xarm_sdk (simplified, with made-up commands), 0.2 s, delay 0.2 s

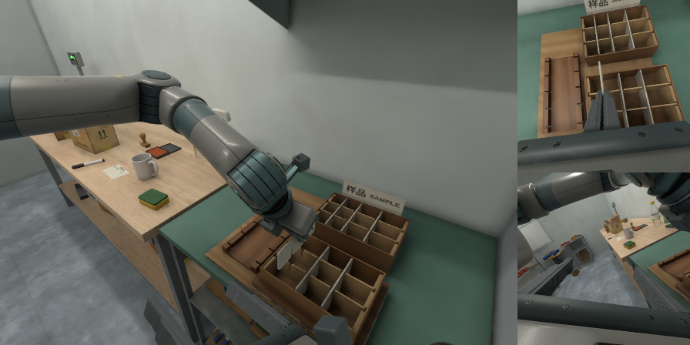R 349 -60 230, -3 99 -13, 83 -5 -56, 128. L 619 -34 145, 51 6 -86, 10 -100 -1, 2. Camera 266 -288 573, 58 63 -51, 71 -70 -4
right.set_servo_cartesian([349.0, -59.9, 230.2, -102.8, -54.7, 12.2])
right.set_gripper_position(850)
left.set_servo_cartesian([618.9, -33.8, 145.0, -179.5, -31.0, 5.3])
left.set_gripper_position(14)

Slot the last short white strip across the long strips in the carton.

right.set_servo_cartesian([349.0, -60.1, 230.2, -102.9, -54.7, 12.3])
left.set_servo_cartesian([616.9, -32.3, 129.3, -179.5, -31.0, 5.3])
left.set_gripper_position(1)
